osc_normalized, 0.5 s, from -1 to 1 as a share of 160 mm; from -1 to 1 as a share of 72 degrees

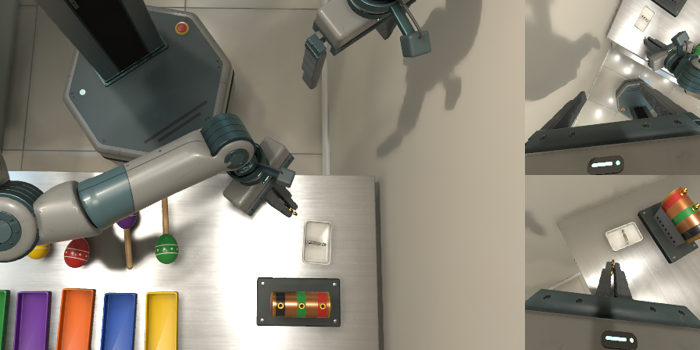R 666 78 17, 47 16 -87, 31 -95 0, 7. L 544 259 280, 0 0 -100, 0 -100 0, 128. Camera 717 -18 963, -14 10 -99, 57 82 0

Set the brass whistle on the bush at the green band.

[0.140, -0.083, 0.301, -0.091, -0.072, 0.093, 0.99, 0.000, 0.000, 0.000, 0.000, 0.000, 0.000, -1.00]
